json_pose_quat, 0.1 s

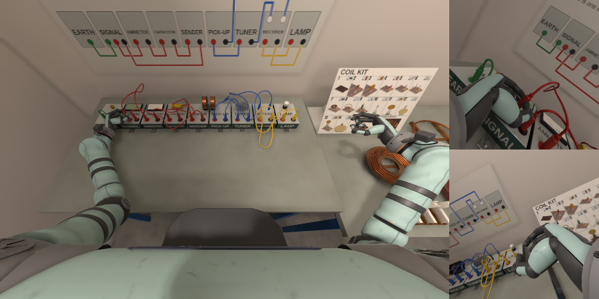R 429 -410 196, 40 85 -34, 91 -42 0, 11, tips 15 23 91, 14 56 91, 5 36 62. L 587 436 80, 71 -70 -11, -70 -71 0, 0, tips 14 -30 89, 16 -47 91, 5 -38 52. Base. Head 0 55. Camera 105 0 578, 50 0 -86, 0 -100 0
{"right": {"position": [0.429, -0.410, 0.196], "rotation": [0.309, -0.691, -0.439, -0.484], "gripper": 0.011, "thumb": [0.015, 0.023, 0.091], "index": [0.014, 0.056, 0.091], "middle": [0.005, 0.036, 0.062]}, "left": {"position": [0.587, 0.436, 0.080], "rotation": [0.255, 0.689, -0.282, 0.618], "gripper": 0.000, "thumb": [0.014, -0.030, 0.089], "index": [0.016, -0.047, 0.091], "middle": [0.005, -0.038, 0.052]}, "base": [0.000, 0.000, 0.000], "head": [0.001, 0.962]}

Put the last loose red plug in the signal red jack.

{"right": {"index": [0.014, 0.056, 0.092], "middle": [0.005, 0.037, 0.061]}, "left": {"position": [0.586, 0.434, 0.076], "thumb": [0.018, -0.050, 0.076], "index": [0.020, -0.028, 0.077]}, "head": [0.000, 0.960]}
